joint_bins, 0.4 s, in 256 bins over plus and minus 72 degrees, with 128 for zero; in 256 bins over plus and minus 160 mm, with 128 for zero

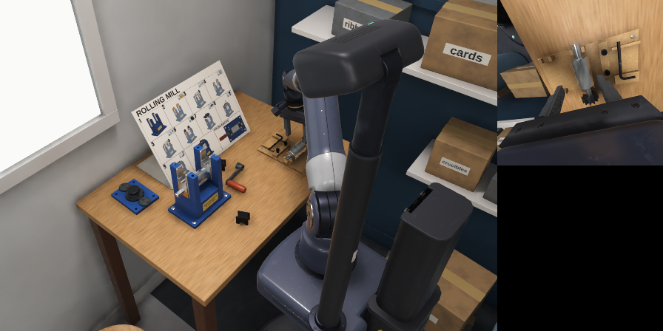R joints 41 59 62 -6 65 46, 464 -371 105, -13 0 -99, 99 11 -13, 65. Torso joints 540. Base. Camera -315 681 1171, 51 -52 -68, -72 -69 0

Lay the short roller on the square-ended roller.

129 130 127 127 127 130 150 128 128 128 128
